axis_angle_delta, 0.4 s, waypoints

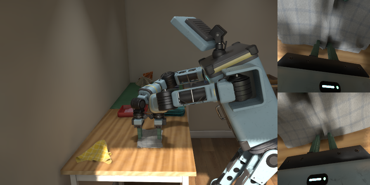R 554 -127 794, -1 1 -100, 5 100 1, 26. L 434 -122 794, 1 0 -100, -3 -100 0, 26. Base. Camera 331 1433 1430, 13 -97 -22, -99 -12 -6

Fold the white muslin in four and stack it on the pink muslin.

right position: 0.0 0.0 -0.2; rotation: 0.84 0.55 -0.01 0.5; gripper: 2.1
left position: 0.1 0.1 -0.2; gripper: 2.1
base: 0.0 0.0 0.0
